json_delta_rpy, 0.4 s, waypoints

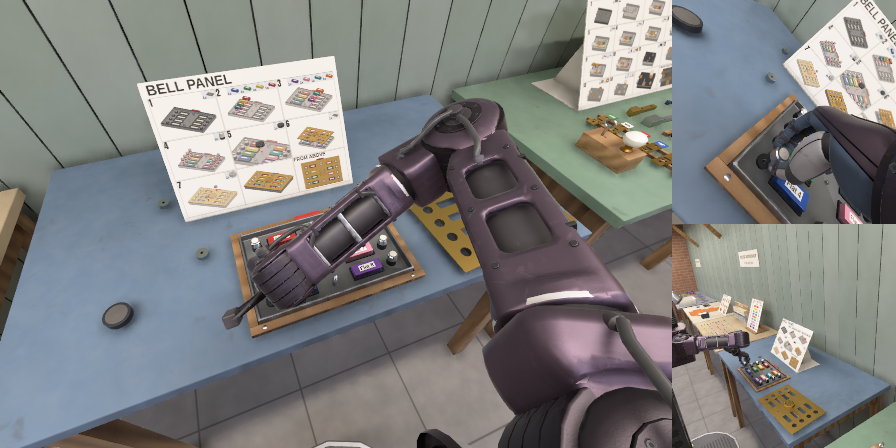R 429 -17 55, 0 0 -100, 99 17 0, 14, tips 12 26 104, 20 52 105, 5 53 105, -8 36 47, -18 35 43. Base. Camera 124 -30 564, 61 -24 -76, -36 -93 0

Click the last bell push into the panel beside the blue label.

{"arm": {"position": {"x": 1.7, "y": 0.0, "z": -0.3}, "rotation": {"roll": -0.1, "pitch": -0.4, "yaw": -0.7}, "grip": 0.00, "thumb": {"thumb_x": 0.5, "thumb_y": 12.9, "thumb_z": -3.9}, "index": {"index_x": -1.1, "index_y": -6.5, "index_z": -2.0}, "middle": {"middle_x": -0.1, "middle_y": -6.7, "middle_z": -2.8}, "ring": {"ring_x": -0.1, "ring_y": -0.7, "ring_z": 0.6}, "little": {"little_x": 0.3, "little_y": 0.0, "little_z": 0.0}}, "base": {"forward": -0.5, "left": 0.1, "turn_left": 0.0}}
